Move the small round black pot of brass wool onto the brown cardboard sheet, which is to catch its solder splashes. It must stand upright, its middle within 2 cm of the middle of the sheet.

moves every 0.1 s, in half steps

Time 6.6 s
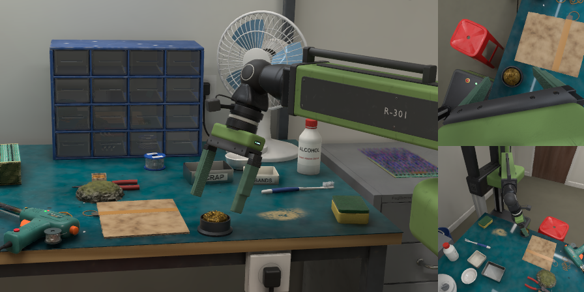C515 R500623590470592475434500575110e537561588

hold
R499500502
R499508502e499508502
R500522500e499522502
R500540500e499538502
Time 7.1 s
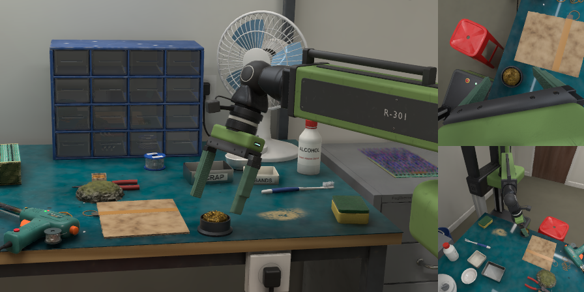C515 R500624590470592475434500575110e537562588

R500550500e498550499
R500552500e499552502
R500540500e499540502
hold
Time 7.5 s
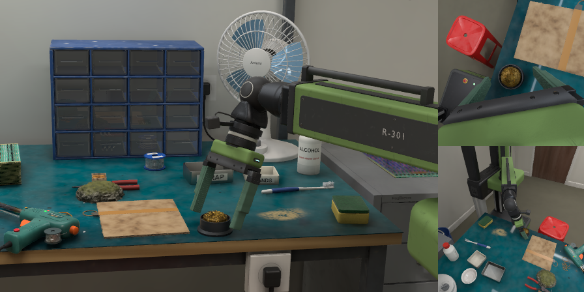C515 R500632590470592475434500575110e537571588

hold
hold
R500498500500500500460
R500500500500500500460
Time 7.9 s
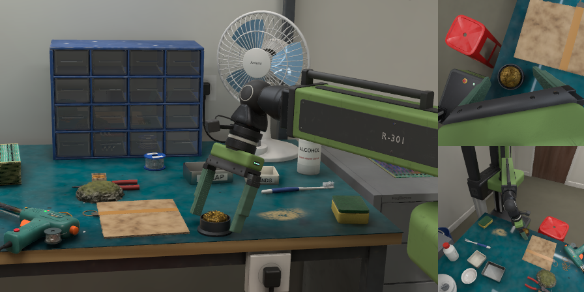C515 R500633590470592474434500575103e537571588

R500500500500500500460
R500500500500500500460
R498500499500500500460
R498500499500500500460
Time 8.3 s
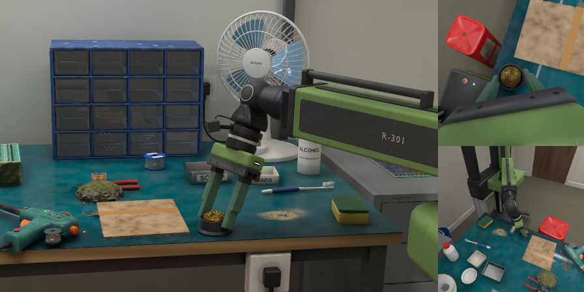C515 R501633590470592474434500575061e537571588

R498500499500500500490
R500500500500500500490
R500500500500500500490
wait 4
R500496500
R500484500e497484500
R498468499e497468500
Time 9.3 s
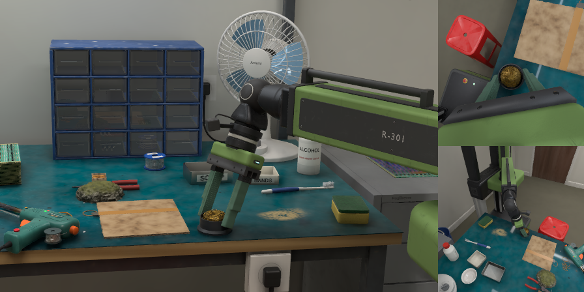C515 R501632590470592474434500575061e537571588

R498452499e499454502
R500446500e499448502
R500454500e500454503
R500472500e499472502
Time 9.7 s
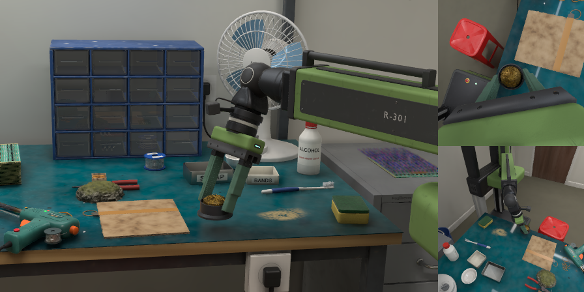C515 R500624590470592474434500575061e537563588

hold
hold
hold
R488500503500506500500
R474498508500514500500
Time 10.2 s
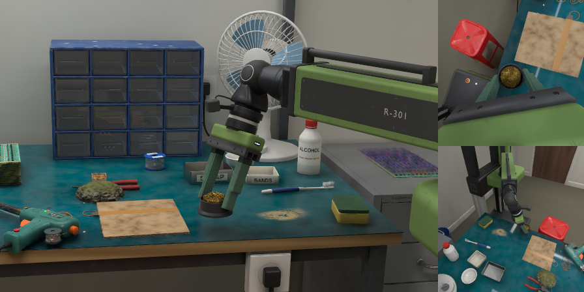C515 R500623590470592475435500576061e536561588

R452498513500524500500
R434498517500534500500
R422500523500542500500
R415500525499548502500
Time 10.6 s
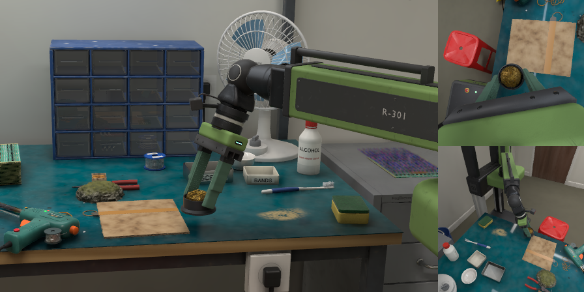C515 R492623592467592479446500584061e530561588

R415500528499550502500
R417498529500550503500
R420498532502550501500
R424498533502548501500
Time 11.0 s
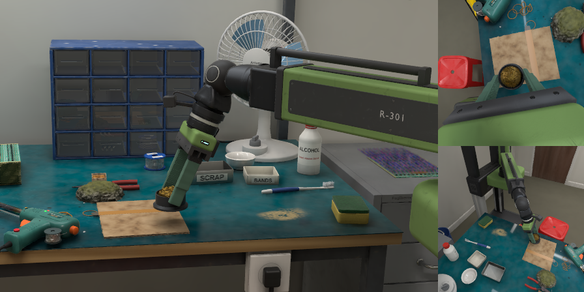C515 R478623597463592489473500596061e520561587

R428498531500548500500
R435498528500544500500
R449498524500536500500
R464498518500526503500
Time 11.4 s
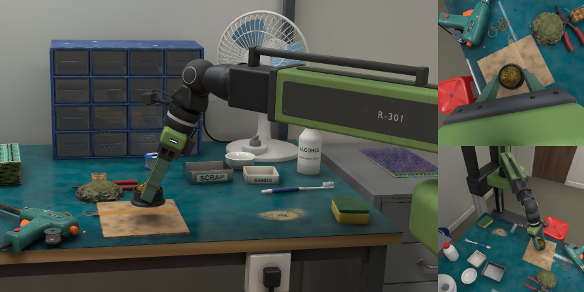C515 R465623603462592501503500600061e510561586

hold
hold
R499500502500502500500
hold
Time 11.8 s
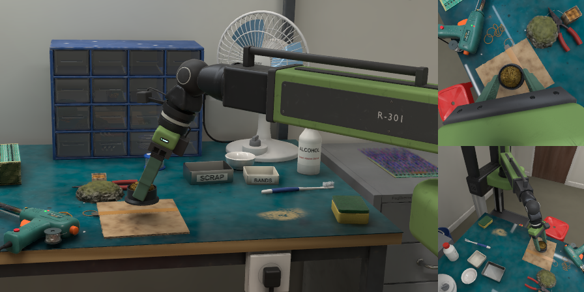C515 R462623604461592504509500600061e508561586

hold
hold
R501504498e501506498
R500518500e501520498
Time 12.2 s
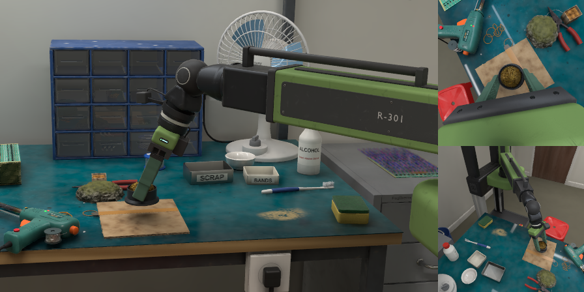C515 R462623604461592504509500600061e508561586

R500536500e501536498
R500548500e500548500
R500548500e501550498
R500536500e501538498
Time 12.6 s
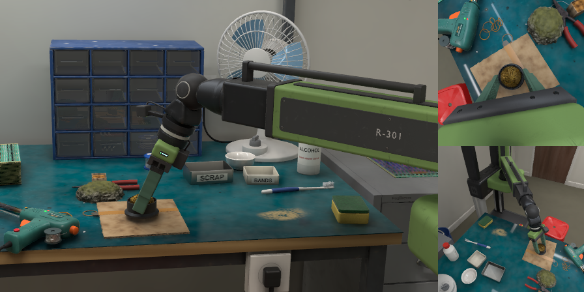C515 R462631604461592504509500600061e508568586

Re500520500
hold
hold
R500502500500500500540
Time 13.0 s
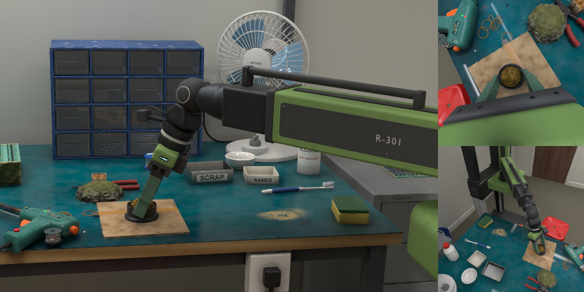C515 R462632604461592504509500600061e508570586

R500502500500500500540
R500502500500500500540
R500500500500500500532
hold
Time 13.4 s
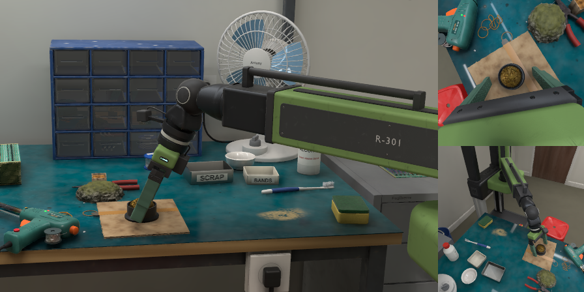C515 R462632604461592504509499600110e508571586

hold
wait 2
R500496500
R500486500e499486502
R500470500e499470502
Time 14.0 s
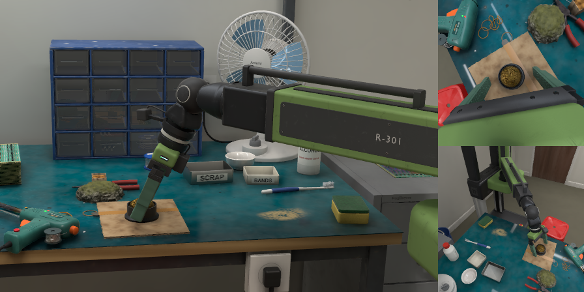C515 R462631604461592504509499600110e508570586

R498452499e503456500
R498436499e507446500
R500430500e508444499
R500432500e507444500
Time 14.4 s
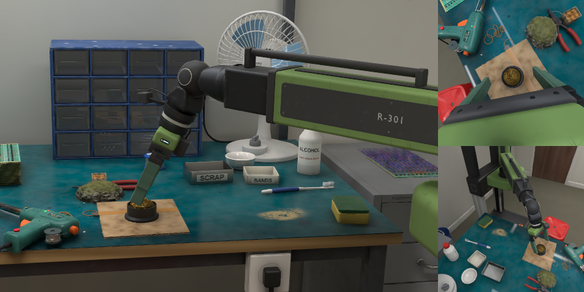C515 R462622604460591504509499600110e509562586

R500432500e504444501
R500434500e502444501
R500434500e502444501
R500440500e496444502
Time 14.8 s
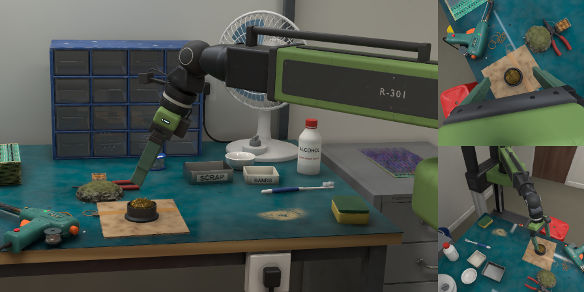C515 R462613604459591504509499600110e509552586

R500454500e490450503
hold
hold
hold
